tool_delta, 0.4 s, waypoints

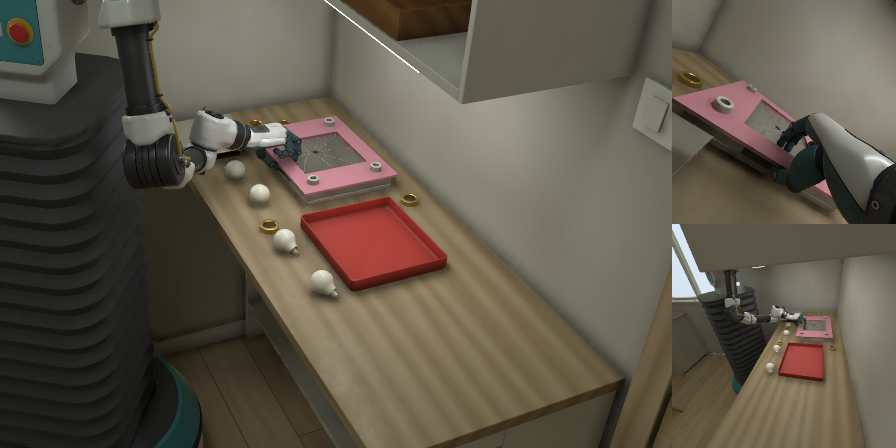R -63 995 1762, 43 88 22, 78 -48 40, 29, tips 15 25 124, 23 69 125, 6 69 125, -10 40 65, -21 39 59. Base. Camera 1033, 3 55 83, 100 -6 0

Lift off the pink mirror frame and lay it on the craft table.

R499506489515500500484t501511498i499495499m500495498r500500498l500500498 B499500500
